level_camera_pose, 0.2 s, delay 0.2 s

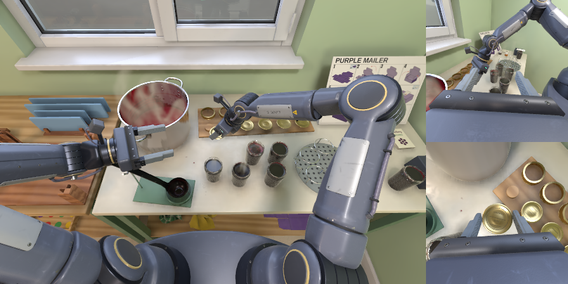R 19 649 518, -40 88 27, 55 -1 84, 66. L -130 451 326, 92 15 36, 36 0 -93, 81. Base. Head 0 54. Camera 756, 0 81 58, 100 0 0
R505662380460588527555499584066 L467613332592515536536500407081 B500500500 E500500

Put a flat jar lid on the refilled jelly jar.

R515653355452588499499500600063 E501500
